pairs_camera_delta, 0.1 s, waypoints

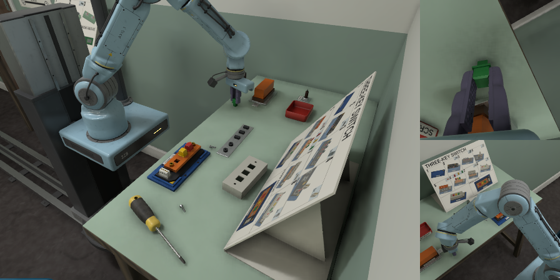R 90 -157 999, 2 79 61, -64 -46 62, 15. Camera 513, -2 -80 -61

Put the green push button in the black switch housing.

position x=+0 y=-7 z=-5 grip=-4
